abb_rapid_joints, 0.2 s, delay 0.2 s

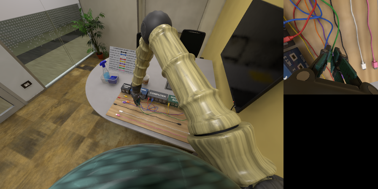R joints 113 -9 9 94 -14 -19 1, 731 -58 77, 0 0 -100, -42 91 0, 11. Torso joints 791. Camera 128 -12 887, 65 -10 -75, -15 -99 0
MoveAbsJ [112.6,-9.4,8.8,94.0,-13.8,-18.8,0.6], vmax, fine, tool0;
g_MoveTo 10.9;
Set_torso [790.8];

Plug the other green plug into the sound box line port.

MoveAbsJ [114.2,-8.8,4.5,97.4,-2.2,-16.5,15.5], vmax, fine, tool0;
g_MoveTo 0.3;
